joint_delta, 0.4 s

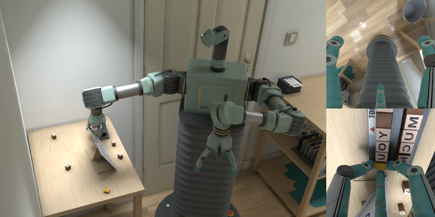R joints 91 56 124 111 86 69 -100, 6 -605 37, 1 -2 -100, 2 100 -2, 19, tips 0 -21 147, 16 10 146, -10 6 147. L joints 103 14 -80 88 -124 129 -30, 487 20 358, 0 0 -100, 50 -87 0, 142, tips 0 82 147, 71 -41 147, -71 -41 147. Torso joints 419. Base. Camera 1628 -70 1361, -82 -9 -56, -13 99 4

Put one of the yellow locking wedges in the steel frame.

R500502502500503500497509t500488498i504501500m500500500 B500500500
